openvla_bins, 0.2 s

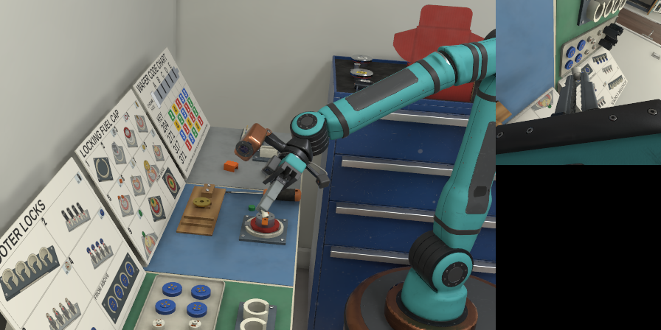R 35 91 1471, -50 73 -46, 35 -32 -88, 9. Camera 1627, 5 -91 -41

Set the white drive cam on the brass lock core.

131 124 153 98 147 119 0
